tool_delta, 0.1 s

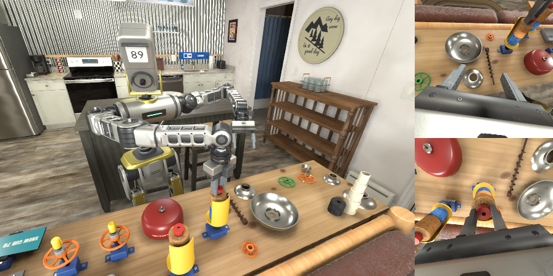R 49 460 524, 0 100 0, 74 0 68, 31. L 182 438 794, 4 71 -70, -100 0 -5, 79. Base. Camera 685, 1 45 89, 100 -2 0

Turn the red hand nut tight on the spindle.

R500500500500500552469 L500500500 B500500500
